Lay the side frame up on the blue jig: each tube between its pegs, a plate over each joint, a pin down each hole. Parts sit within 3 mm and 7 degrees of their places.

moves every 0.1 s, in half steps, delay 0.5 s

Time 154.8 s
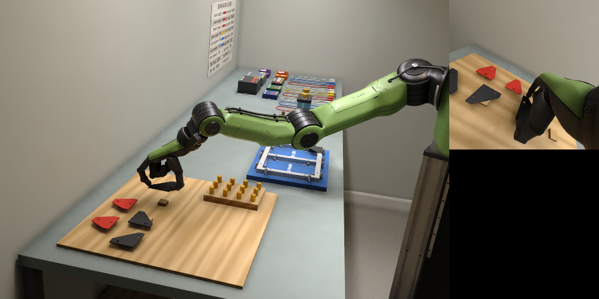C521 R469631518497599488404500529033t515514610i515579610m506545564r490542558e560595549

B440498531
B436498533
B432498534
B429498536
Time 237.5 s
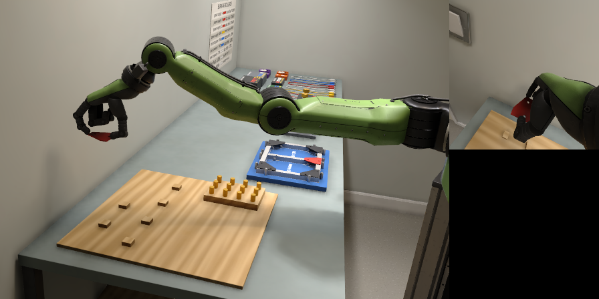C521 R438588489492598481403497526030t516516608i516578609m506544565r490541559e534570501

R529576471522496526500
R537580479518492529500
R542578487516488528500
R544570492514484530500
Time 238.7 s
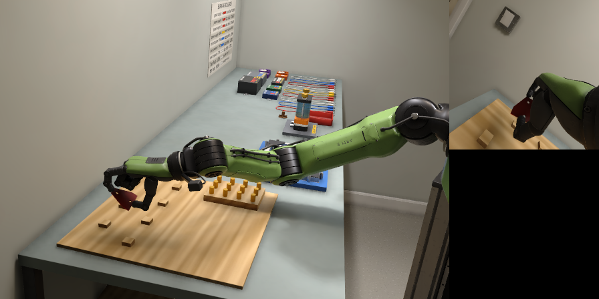C521 R452621481447585504416447503030t517516608i516578609m506544565r490542558e547614528

R504504495508464490500
R500506489510466487500
R494506489512466486500
R492504494512468486500
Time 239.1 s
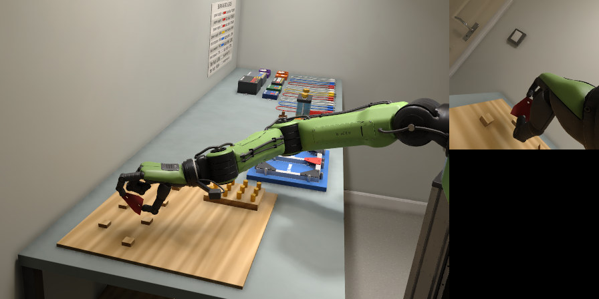C521 R456625484438578493424438481030t517516608i516579609m506544565r490542558e551602549

R490500498514468486500
R495500502514468488500
R498500504514468488500
R506502507513466490500
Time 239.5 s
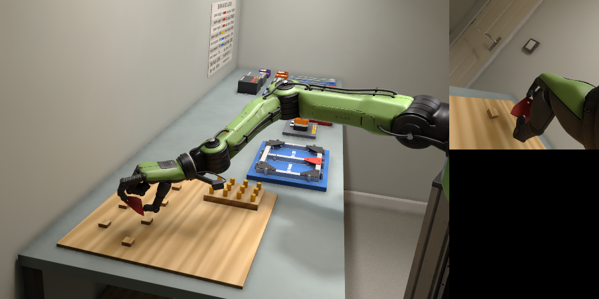C521 R457626483446582484428444459030t517516608i516579609m506544565r490542558e547576553

R508502512515466491500
R514504514514466493500
R517502516513466495500
R520502519512464496500
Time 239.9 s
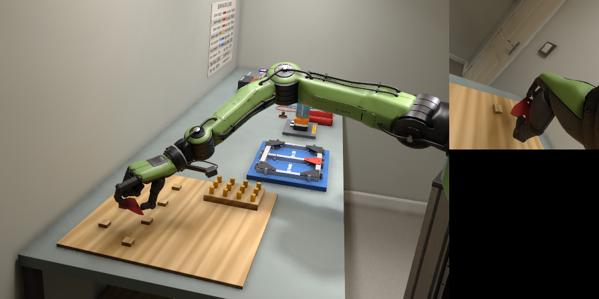C521 R456627483458589481436456438030t517516608i516579609m506544565r490542558e544565548

R521500522512464498500
R524500521512464498500
R526500522512464498500
R527500524511464500500
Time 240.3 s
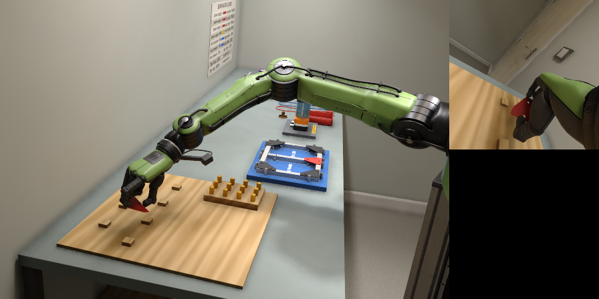C521 R458628485468593481451466420030t517516608i516579609m506544565r490542558e543561545

R528500527509464499500
R527500529509464499500t499503499i500496499
R529500529511464500500
R530502528511464500500
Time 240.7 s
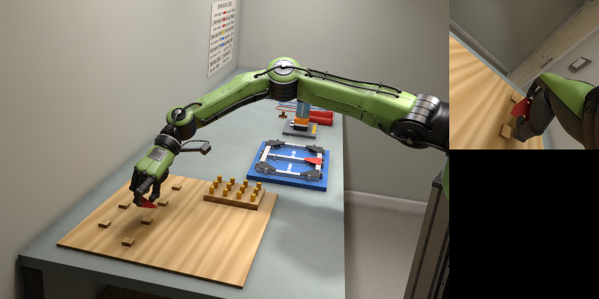C521 R463628490474595481473474407030t517516608i516579609m506544565r490542558e542561544

R530502528509464499500
R529502529509464499500
R528502531509464499500
R529500529509464499500
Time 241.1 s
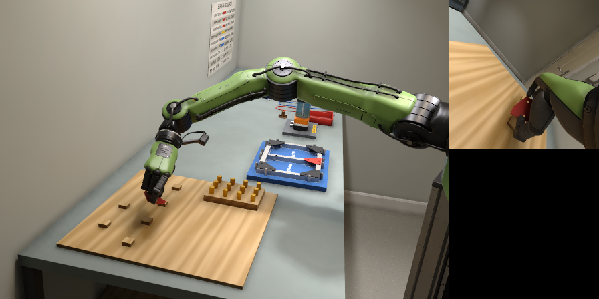C521 R469628496478596481498481402030t517516607i516579609m506544565r490542558e542561543

R529500529509464499500
R527500529509464499500
R524500530509464499500
R524500530507462499500
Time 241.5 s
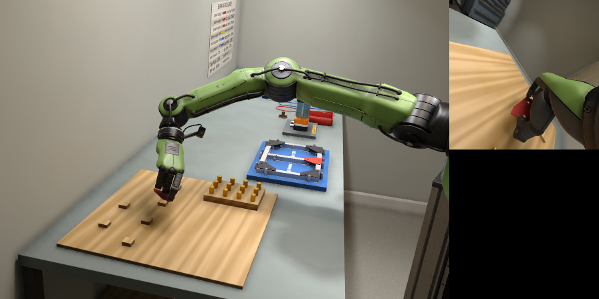C521 R475629502483597483524487404030t516516607i516579609m506544565r490542558e541561540

R524500530507462499500e491508479
R521500528507464499500
R519498527507464499500
R516500524505470498500
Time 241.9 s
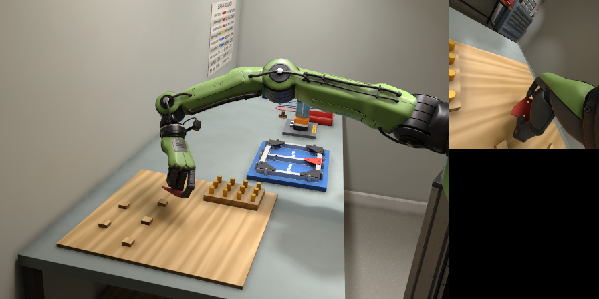C521 R481629508487598485548493413030t516516607i516579609m506544565r490542558e540561537

R511500515505478498500
R507500509503488499500
hold
hold
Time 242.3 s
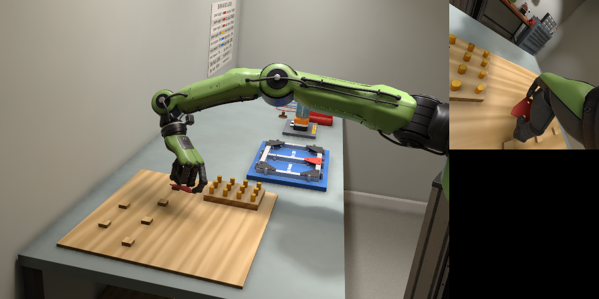C521 R485629514491599486569496428030t516516607i516579609m506544565r490542558e538562533

hold
B501500503
B501500516
B500500536
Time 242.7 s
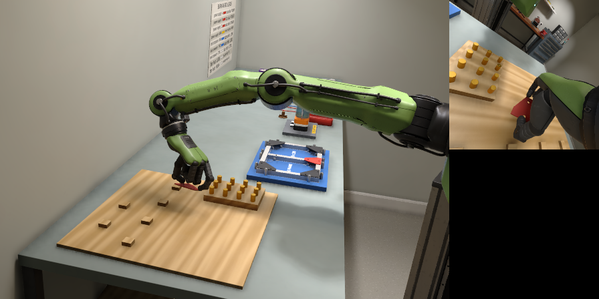C521 R487629517494599487579497439030t516516607i516579609m506544565r490542558e537564529

R500500494 B500500553
R501498492 B500500560
B500500557
B500500546
B500500528
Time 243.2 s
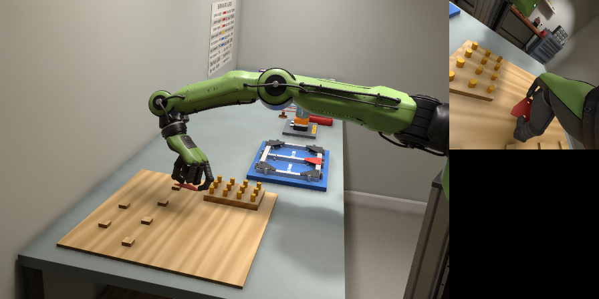C521 R487629515494599487580497439030t516516607i516579609m506544565r490542558e536564528

R500500504 B499500510
R500500506 B494500501
B488500499
B481500501
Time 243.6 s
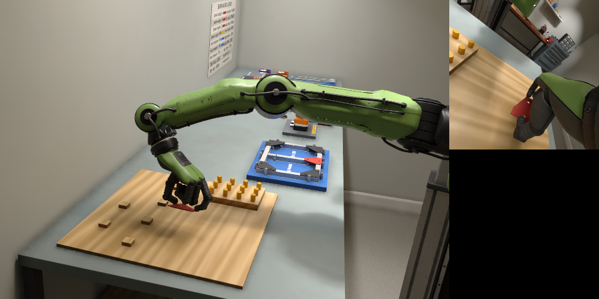C521 R486629486496599487588497453030t516516607i516579609m506544565r490542558e533564507

B475500503
B468500505
B461500507
B455500508
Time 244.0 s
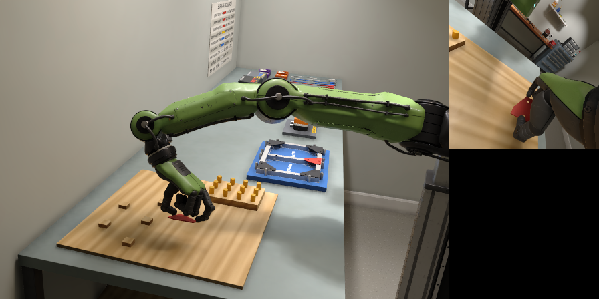C521 R487629478497599487590497457030t516516607i516579609m506544565r490542558e533564501

B450500508
B445500508
B441499509
B437499510
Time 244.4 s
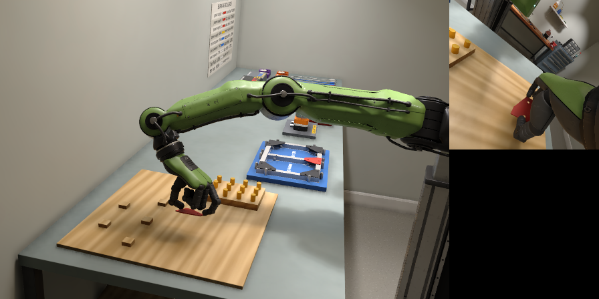C521 R491629486497599487591497458030t516516607i516579609m506544565r490542558e537564509

B433499509
B430499508
B427499510
B425499510
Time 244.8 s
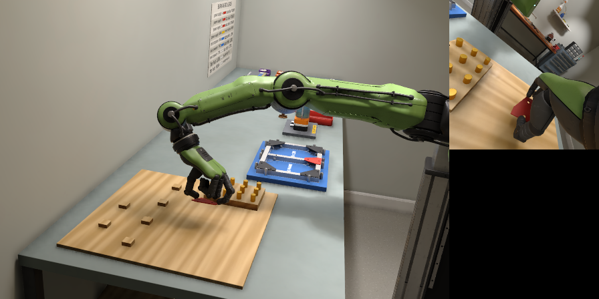C521 R500629501497599487592497460030t516516607i516579609m506544565r490542558e545564525

B424499510
B424499511
B424499510
B424499510
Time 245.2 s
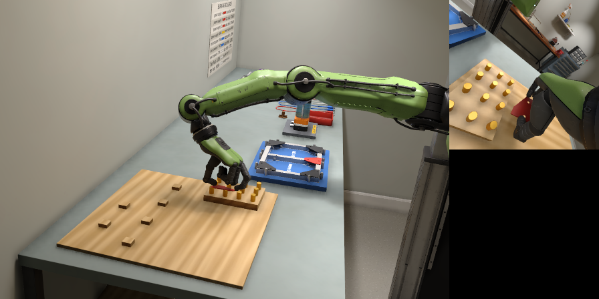C521 R511629521497599486593497463030t516516607i516579609m506544565r490542558e555564547

B425499510
B427499510
B430499509
B433500509
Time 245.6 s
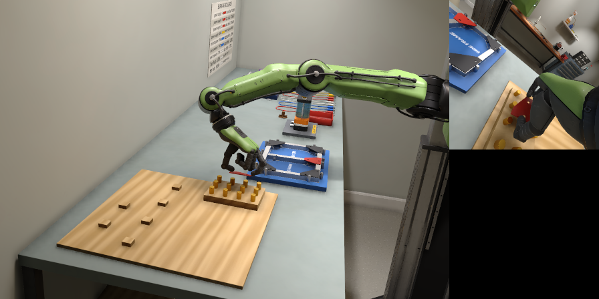C521 R523629545498599486594497466030t516516607i516579609m506544565r490542558e566564572

B437500509
B441500509
B446499509
B450500507
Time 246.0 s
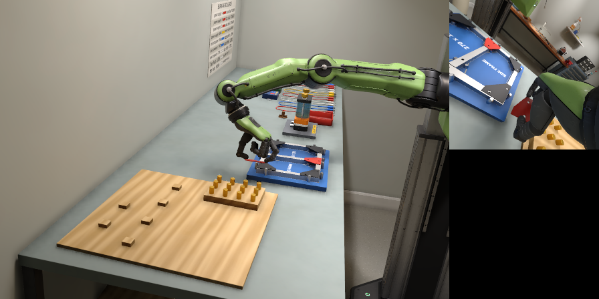C521 R534629570498599486595497468030t516516607i516579609m506544565r490542558e576564598

Rt498503499i501496499 B456500506
B462500505
B468500506
B474500504
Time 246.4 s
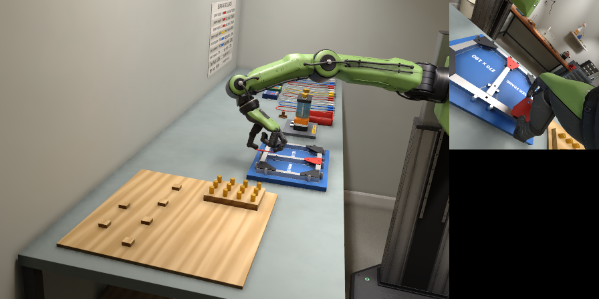C521 R542629591498599486596497471030t516516607i516579609m506544565r490542558e584564620

B481500503
B488500502
hold
hold
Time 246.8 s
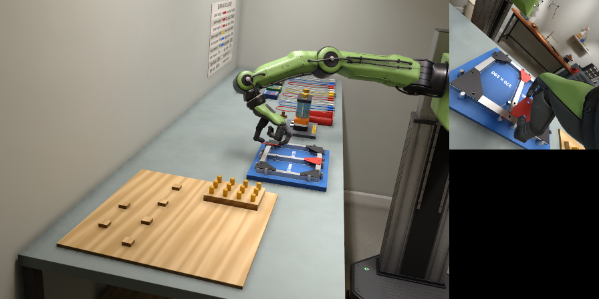C521 R548629606499599486596497473030t515516607i516579609m506544565r490542558e589564636

hold
Rt501503499
hold
hold
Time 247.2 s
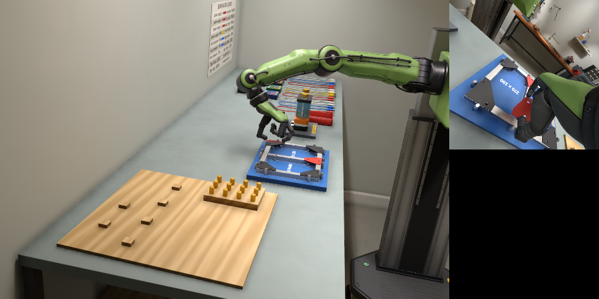C521 R551629613499599486596497473030t515516607i516579609m506544565r490542558e592564643

hold
R498492490497500501500
R495484485494502504500
R493478480494502504500
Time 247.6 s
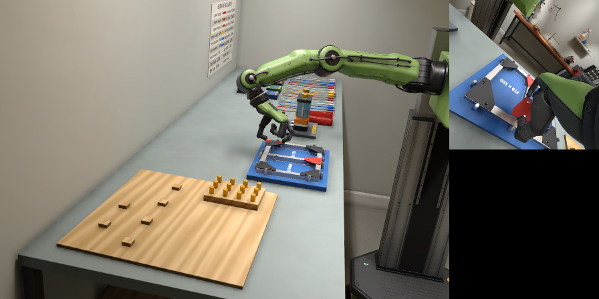C521 R551629613499599486596497474030t515516607i516579609m506544565r490542558e592564643

R495480481494502504500
R497486486
hold
hold
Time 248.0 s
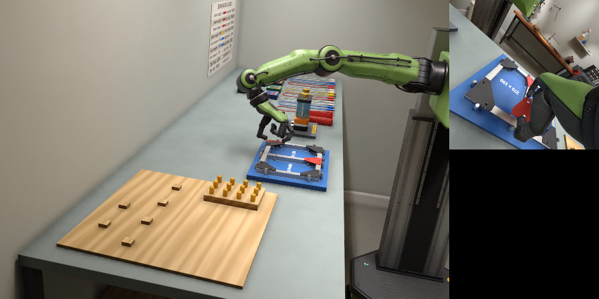C521 R551629612498599486596498474030t516516607i516579609m506544565r490542558e592564643

hold
R500506500
R500518500e499518502
R500532500500500500500e500536500
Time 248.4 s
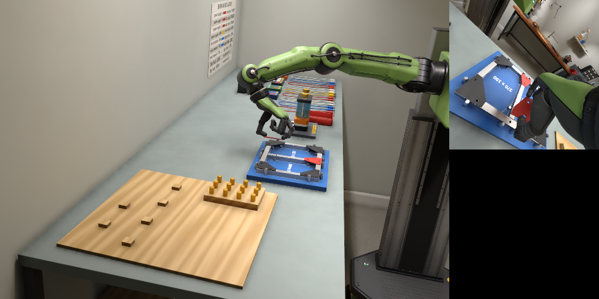C521 R550625609496598482596499472030t516516607i516579609m506544565r490542558e592562643

R498540499e500544500
R498536499e500536500
R500522500e500522500
hold
hold
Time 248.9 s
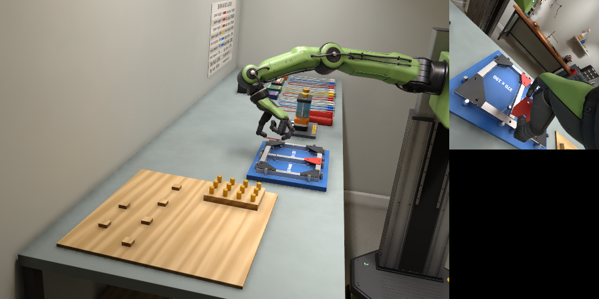C521 R550626609495598482596499472030t516516607i516579609m506544565r490542558e592563643

hold
hold
hold
hold
